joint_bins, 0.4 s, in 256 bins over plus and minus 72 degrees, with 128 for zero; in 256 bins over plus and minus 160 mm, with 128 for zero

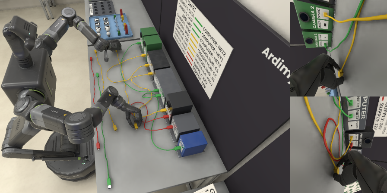R joints 119 41 -126 116 45 -90 63, 518 -304 893, 2 -70 -71, 100 3 0, 10, tips 15 29 124, 16 65 125, 6 44 74, -10 41 66, -22 39 59. L joints 117 58 -123 118 37 -87 52, 504 395 893, -1 71 -71, -100 0 1, 10, tips 15 -29 124, 15 -65 125, 6 -43 74, -10 -40 66, -21 -39 59. Torso joints 213. Base. Camera 443 -815 1777, 15 61 -78, 97 -23 0

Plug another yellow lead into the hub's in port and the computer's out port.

128 128 128 128 128 128 128 4 128 133 128 128 124 128 128 128 128 128 128 128 128 128 128 128 128 128 128 128 128 128 0 128 123 128 128 133 128 128 128 128 128 128 128 128 128 128 128 128 128 128
